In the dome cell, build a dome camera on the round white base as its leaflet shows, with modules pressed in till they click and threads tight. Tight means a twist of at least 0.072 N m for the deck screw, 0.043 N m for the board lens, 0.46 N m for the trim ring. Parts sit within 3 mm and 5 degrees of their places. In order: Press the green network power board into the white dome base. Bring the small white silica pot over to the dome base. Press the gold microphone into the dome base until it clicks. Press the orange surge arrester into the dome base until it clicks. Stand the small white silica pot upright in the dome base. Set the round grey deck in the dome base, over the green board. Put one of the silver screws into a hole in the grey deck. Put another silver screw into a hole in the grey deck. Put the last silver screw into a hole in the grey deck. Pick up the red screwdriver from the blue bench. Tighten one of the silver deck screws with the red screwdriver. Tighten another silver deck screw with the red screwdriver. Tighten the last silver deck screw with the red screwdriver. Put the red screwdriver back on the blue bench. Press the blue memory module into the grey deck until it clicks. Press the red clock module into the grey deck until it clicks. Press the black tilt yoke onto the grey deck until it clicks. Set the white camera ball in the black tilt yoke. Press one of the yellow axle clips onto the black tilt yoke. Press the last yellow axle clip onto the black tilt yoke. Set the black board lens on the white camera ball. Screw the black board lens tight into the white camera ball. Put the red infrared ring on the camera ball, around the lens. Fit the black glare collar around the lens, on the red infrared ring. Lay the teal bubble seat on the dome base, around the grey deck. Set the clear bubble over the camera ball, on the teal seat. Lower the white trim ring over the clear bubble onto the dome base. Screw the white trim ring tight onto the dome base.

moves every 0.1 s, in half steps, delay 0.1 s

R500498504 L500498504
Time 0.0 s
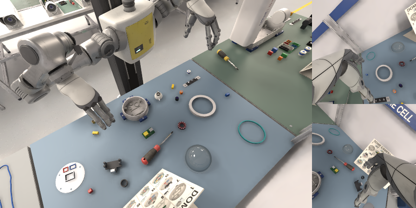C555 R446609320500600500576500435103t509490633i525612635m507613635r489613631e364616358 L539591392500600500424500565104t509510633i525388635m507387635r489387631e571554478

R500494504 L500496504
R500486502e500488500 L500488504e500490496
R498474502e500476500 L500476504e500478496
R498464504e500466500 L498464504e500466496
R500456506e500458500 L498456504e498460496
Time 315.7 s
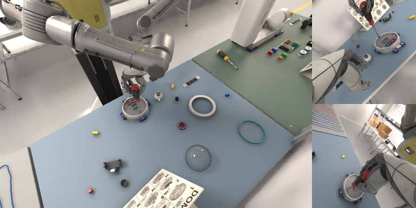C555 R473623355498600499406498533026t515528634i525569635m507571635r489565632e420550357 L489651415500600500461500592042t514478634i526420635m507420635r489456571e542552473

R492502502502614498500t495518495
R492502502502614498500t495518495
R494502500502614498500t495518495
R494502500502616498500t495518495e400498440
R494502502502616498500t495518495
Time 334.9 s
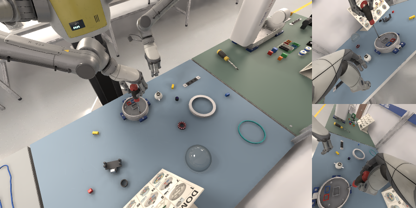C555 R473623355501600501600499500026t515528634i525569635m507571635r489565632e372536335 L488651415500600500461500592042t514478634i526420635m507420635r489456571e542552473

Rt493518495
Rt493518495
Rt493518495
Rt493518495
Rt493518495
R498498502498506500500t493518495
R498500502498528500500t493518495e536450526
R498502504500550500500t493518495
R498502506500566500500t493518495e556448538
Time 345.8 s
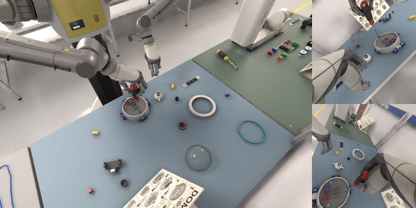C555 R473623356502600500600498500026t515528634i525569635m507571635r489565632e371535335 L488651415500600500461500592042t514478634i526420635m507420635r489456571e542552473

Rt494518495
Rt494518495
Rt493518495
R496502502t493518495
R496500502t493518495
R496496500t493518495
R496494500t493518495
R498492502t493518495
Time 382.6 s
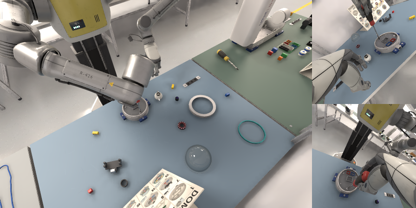C555 R472625355500600501472499596026t515528634i525569635m507571635r489565632e403556343 L489651415500600500461500592042t514478634i526420635m507420635r489456571e542552473

Rt494519495
Rt494519495
Rt494519495
R496500500500512498500t494519495
R494500500500534498500t494519495
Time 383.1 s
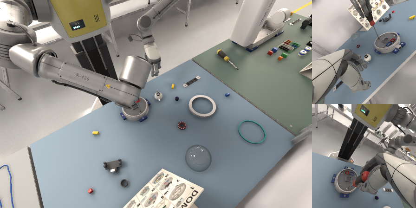C555 R473625355500600501478499597026t515528634i525569635m507571635r489565632e400556342 L489651415500600500461500592042t514478634i526420635m507420635r489456571e542552473

R494500500500540500500t494519495
R494500500t494519495
Rt494519495
Rt494519495
Rt494519495
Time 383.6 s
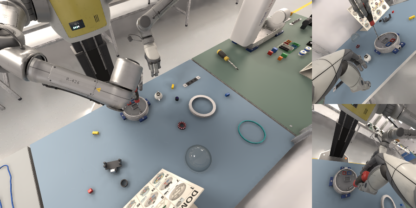C555 R472625355500600501497499600026t515528634i525569635m507571635r489565632e395556339 L488651415500600500461500592042t514478634i526420635m507420635r489456571e542552473

R496500500500514498500t494519495
R496500500498536498500t494519495
R494500502500538500500t494519495
R494500502500522500500t494519495
Rt494519495
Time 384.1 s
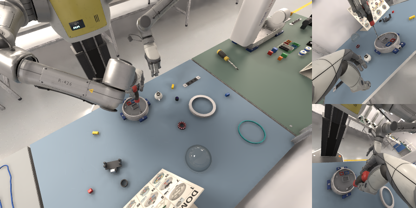C555 R472625355500600501518499598026t515528634i525569635m507571635r489565632e389555336 L488651415500600500461500592042t514478634i526420635m507420635r489456571e542552473

Rt494519495
Rt494519495
R498500500500512500500t494519495e494498498
R496502500500534500500t494519495
R496500502500538500500t494519495
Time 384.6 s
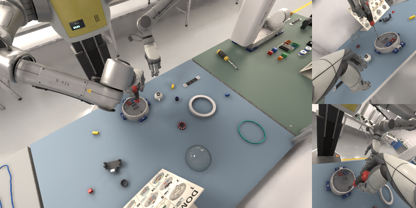C555 R472625355500600501529499596026t515528634i525569635m507571635r489565632e386554335 L489651415500600500461500592042t514478634i526420635m507420635r489456571e542552473

R494500502500522498500t494519495
Rt494519495
Rt494519495
Rt494519495
R498502502500522500500t494519495m499495499
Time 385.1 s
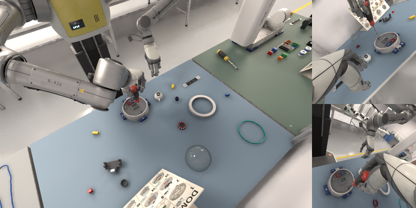C555 R472624355501600501539499592026t515528634i525569635m507571635r489565632e383553334 L488651415500600500461500592042t514478634i526420635m507420635r489456571e542552473

R496502502498564500500t494519495i499490497
R494500502500570500500t494519495
R494500502500540498500t494519494
Rt494519494m500495498
R500502500500502500500t494519494
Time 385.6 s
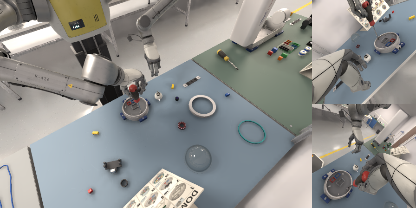C555 R472624355501600500570499571026t515528634i526569635m507571635r489565632e375548333 L488651415500600500461500592042t514478634i526420635m507420635r489456571e542552473

Rt494519495
R496500502500512500500t494519495
R496500502500534500500t494519495
R496500502500538500500t494519495
R496500502500522500500t494519495i498490497
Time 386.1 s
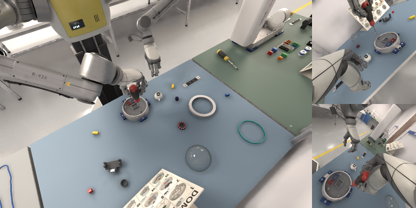C555 R472625355501600501580499560026t515528634i526569635m507570635r489565632e373546333 L488651415500600500461500592042t514478634i526420635m507420635r489456571e542552473

Rt494519495
Rt494519494
Rt494519494
R498500502498512500500t494519494
R498500502498534500500t494519495
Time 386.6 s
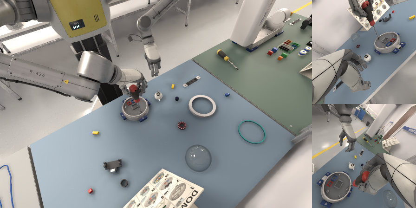C555 R472625355501600501585498552026t515528634i525569635m507570635r489565632e372542333 L488651415500600500461500592042t514478634i526420635m507420635r489456571e542552473

R496500502500538500500t494519495
R496500502500522500500t494519495
Rt494519495m500496499
Rt494519495
Rt494519495
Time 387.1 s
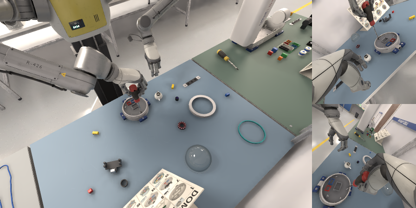C555 R472625356502600501593498536026t515528634i525569635m507570635r489565632e372536335 L488651415500600500461500592042t514478634i526420635m507420635r489456571e542552473

R498500502498512502500t494519495
R498502504500536502500t494519495
R498500504500538500500t494519494
R498500502498522500500t494519494
Rt494519495
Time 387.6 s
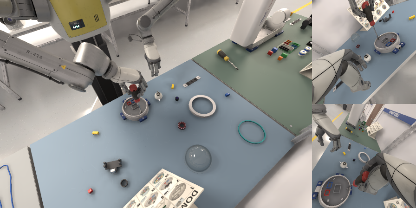C555 R472625356502600501598498517026t515528634i525569635m507571635r489565632e375528338 L488651415500600500461500592042t514478634i526420635m507420635r489456571e542552473

Rt494519495
Rt494519495
Rt494519495
Rt494519495
Rt494519495
Rt494519495
Rt494519494
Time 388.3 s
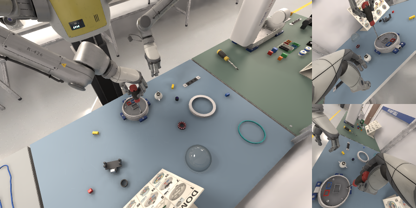C555 R472625356501600500599499516026t515528634i525569635m507571635r489565632e377526340 L488651415500600500461500592042t514478634i526420635m507420635r489456571e542552473

R498502502500486502500t494519494
R496502502500456502500t494519495
R494500498500446500500t494519495
R494496494500466500500t494519495
Rt494519495
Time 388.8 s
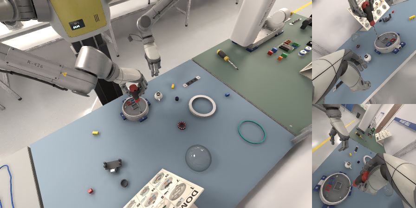C555 R472625355501600500591499541026t515528634i525569635m507571635r489565632e373537335 L488651415500600500461500592042t514478634i526420635m507420635r489456571e542552473

R498494504t494519494
R498490506500500500500t494519494
R498488502t494519494
R498486500500488500500t493519495
R496486498500462500500t493518495
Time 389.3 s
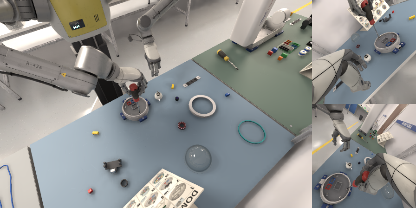C555 R472623356501600500590499544026t515528634i525570635m507571636r489565632e372538334 L488651415500600500461500592042t514478634i526420635m507420635r489456571e542552473

R496490498500434500500t493518495
R498494498500408500500t493518495
R500498500500392502500t493518495
R500498500500386502500t493518495
R500498502500386502500t493518495
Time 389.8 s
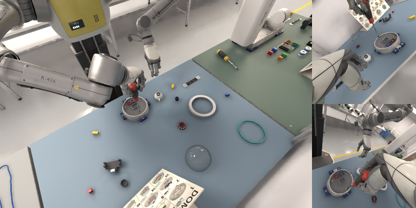C555 R472622355501600500537499593026t515528634i525570635m507571636r489565632e380551333 L488651415500600500461500592042t514478634i526420635m507420635r489456571e542552473

R500496502500386502500t493518495
R500496502498386502500t493518495
R500496500498388502500t493518495e606500568
R500498502496388502500t493518495
R500496502496386502500t493518495
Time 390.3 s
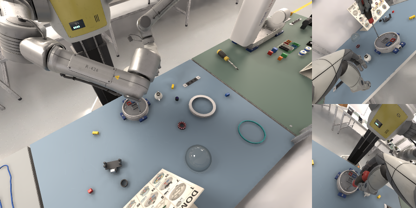C555 R472622354501600502432500573026t515528634i525570635m507571636r489565632e411555349 L489651415500600500461500592042t514478634i526420635m507420635r489456571e542552473

R498496502496386502500t493518495
R498496502496386502500t493518495e546448552
R498496500496386502500t493518495
R498496500498386502500t493518495e516434536
R498496502498388500500t493518495m500495498
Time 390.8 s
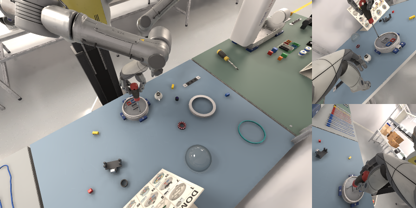C555 R473622355500600501401500489026t515528634i525570635m507571636r489565632e419545358 L489651415500600500461500592042t514478634i526420635m507420635r489456571e542552473

R498496502498388500500t493518495
R498494502498386500500t493518495
R498496502498386500500t493518495
R498496504498388500500t493518495e450460474
R496496504500388500500t493518495
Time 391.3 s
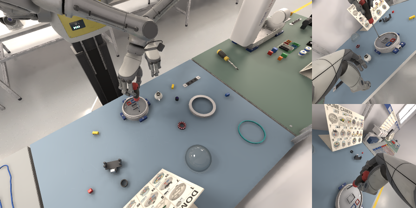C555 R473622355500600500458500409026t515528634i525570635m507571635r489565632e414528359 L488651415500600500461500592042t514478634i526420635m507420635r489456571e542552473

R496496502500388500500t493518495
R496498502500388498500t493518495
R496498504502388498500t493518495i498489497e412488454
R494498504502386498500t493518495
R494496502500392498500t493518495
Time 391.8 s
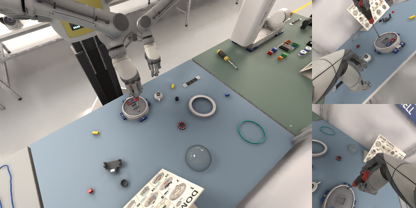C555 R473622356499600500556500417026t515528634i525570636m507571635r489565632e395521349 L488651415500600500461500592042t514478634i526420635m507420635r489456571e542552473

R492498502502406498500t493518495e426516462
R494502502502416498500t493518495
R496502500502422498500t493518494
R498500500502428498500t493518494
R498498496504450496500t493518495
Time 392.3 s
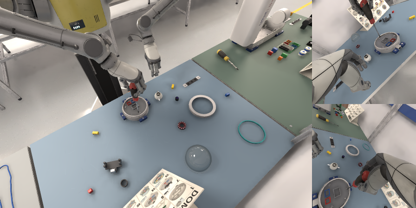C555 R472622356499600498599501484026t515528634i525570636m507571635r489565632e377525340 L489651415500600500461500592042t514478634i526420635m507420635r489456571e542552473

R496498496504478496500t493518495
Rt493518495
Rt493518495
R500498504t493518495
Rt493518495
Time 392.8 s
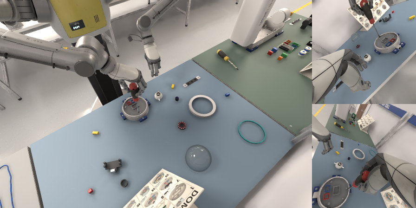C555 R472622356501600500600499500026t515528634i525570636m507571635r489565632e371534335 L488651415500600500461500592042t514478634i526420635m507420635r489456571e542552473

Rt493518495
Rt493518495
Rt493518495
Rt493518495
Rt493518495
Rt493518495
Rt493518495
Rt493518495i499488496
R498500500500500498500t493518495
